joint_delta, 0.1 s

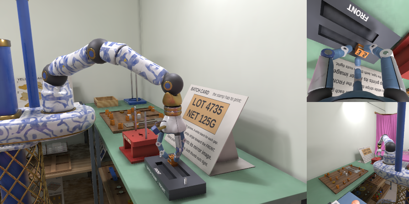R joints 58 67 12 52 -12 63 -135, 442 -494 66, 1 1 -100, 4 100 1, 33, tips 0 -24 146, 22 13 147, -22 12 147. Torso joints 577. Base. Camera 110 -1297 422, 31 93 -18, 95 -32 -3

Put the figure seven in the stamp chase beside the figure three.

R484471501515506519527501t500499500i500500500m500501499 B500500500
